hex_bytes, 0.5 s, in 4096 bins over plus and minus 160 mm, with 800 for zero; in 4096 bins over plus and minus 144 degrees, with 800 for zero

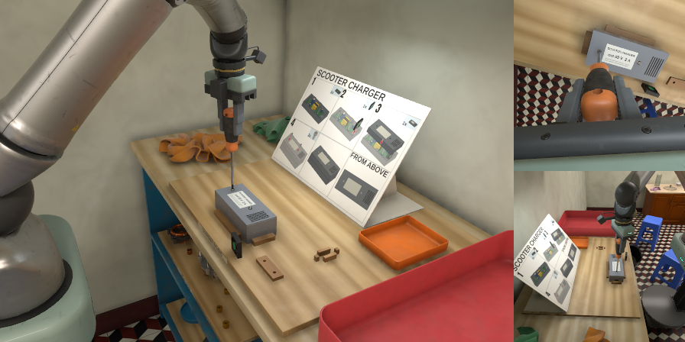R -56 363 931, 0 100 0, 76 0 -65, 32. Camera 1391, 0 45 89, 100 -1 0

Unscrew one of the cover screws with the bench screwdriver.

8087FD7FF8008017DACD2
